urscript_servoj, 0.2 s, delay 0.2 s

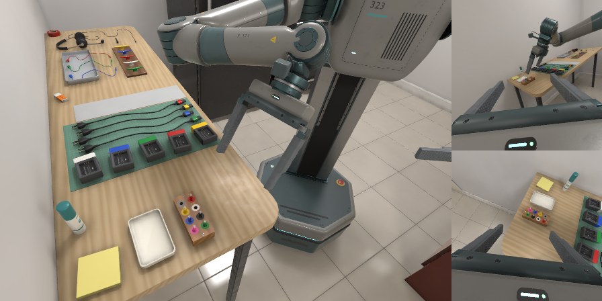R joints 72 48 -69 126 50 -109 -85, 612 -297 145, 49 -27 -83, -49 -87 0, 128. L joints 33 31 -22 108 107 -58 128, 598 51 216, 14 -99 -7, -99 -14 -8, 128. Torso joints 660. Camera 965 -260 514, -71 -16 -69, -27 96 6
servoj([1.2625, 0.8344, -1.2101, 2.2018, 0.8687, -1.9014, -1.4773]) # right
rq_move(0) # right
servoj([0.5708, 0.5422, -0.3910, 1.8769, 1.8631, -1.0183, 2.2273]) # left
rq_move(0) # left
set_torso([0.660])

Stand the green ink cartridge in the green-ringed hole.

servoj([1.3630, 0.8366, -1.2416, 2.1969, 1.0566, -1.9057, -1.4230]) # right
